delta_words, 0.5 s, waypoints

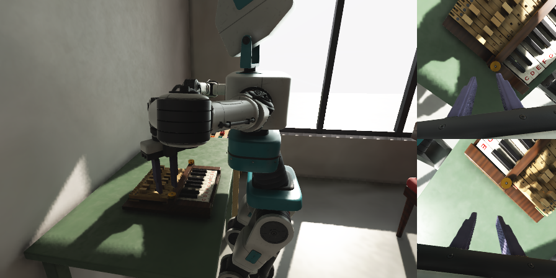R -80 382 1035, 0 100 -1, -92 -1 -40, 44. L -140 395 642, 0 100 1, 77 0 64, 44. Base. Camera 525, 0 34 94, 100 1 0

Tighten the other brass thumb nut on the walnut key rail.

R right 2 up 7 away 42 tipaway 0 L left 15 up 11 near 48 ccw 21 B500500500
